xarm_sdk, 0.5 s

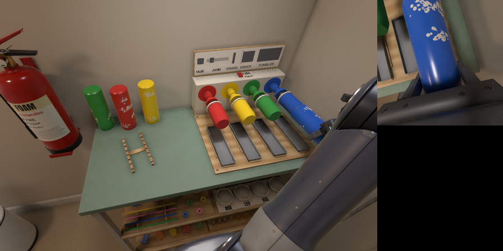R 378 -454 128, 41 -1 -91, 0 -100 1, 73. Base. Head -12 44. Camera 21 135 637, 70 -15 -69, -21 -98 0
arm.set_servo_cartesian([378.4, -453.6, 128.2, 179.3, -24.4, 0.0])
arm.set_gripper_position(562)
base.move(0.0, 0.0, 0.0)
head.move(-12.1, 44.0)

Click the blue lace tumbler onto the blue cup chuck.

arm.set_servo_cartesian([427.9, -453.6, 128.2, 179.3, -24.8, 0.2])
arm.set_gripper_position(487)
